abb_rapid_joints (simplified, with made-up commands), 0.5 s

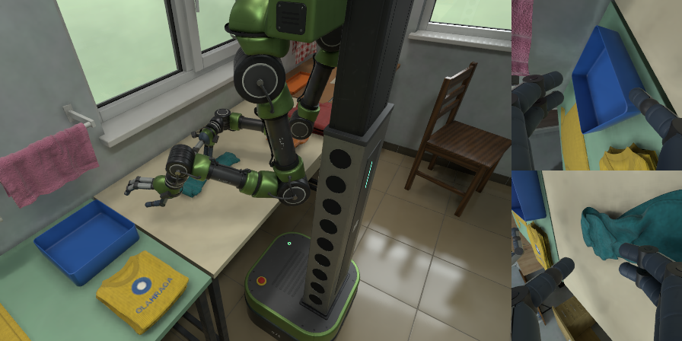R joints -19 7 86 88 -80 93, 452 132 229, -12 74 -66, 11 -65 -75, 47, tips 0 -33 146, 12 32 147, -12 31 147. L joints 38 -21 136 10 -92 1, 415 435 301, 78 45 -44, -29 -37 -88, 70, tips 0 44 146, 12 -44 147, -12 -43 147. Torso joints 582. Base. Camera -327 809 979, 46 -63 -62, -82 -57 -3
T_ROB_R: MoveAbsJ [-19.1,7.1,85.7,88.4,-80.2,92.7], v10, fine, tool0;
T_ROB_R: g_MoveTo 47.4;
T_ROB_R: Set_thumb [0.0,-32.9,145.5];
T_ROB_R: Set_index [11.5,31.6,146.5];
T_ROB_R: Set_middle [-11.5,31.5,146.8];
T_ROB_L: MoveAbsJ [37.9,-20.6,136.5,9.7,-92.4,0.7], v10, fine, tool0;
T_ROB_L: g_MoveTo 70.4;
T_ROB_L: Set_thumb [0.0,44.1,145.7];
T_ROB_L: Set_index [11.5,-43.5,146.8];
T_ROB_L: Set_middle [-11.5,-43.3,146.6];
Set_torso [582.1];
Set_base [0.0,0.0,0.0];

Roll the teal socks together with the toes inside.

T_ROB_R: MoveAbsJ [-28.8,10.0,93.8,64.2,-76.3,110.0], v200, fine, tool0;
T_ROB_R: g_MoveTo 60.7;
T_ROB_R: Set_thumb [0.0,-40.0,145.5];
T_ROB_R: Set_index [11.5,38.8,146.5];
T_ROB_R: Set_middle [-11.5,38.7,146.8];
T_ROB_L: g_MoveTo 70.0;
T_ROB_L: Set_thumb [0.0,43.9,145.3];
T_ROB_L: Set_index [11.5,-43.8,146.7];
T_ROB_L: Set_middle [-11.5,-43.7,146.6];
Set_base [0.0,-0.2,0.0];
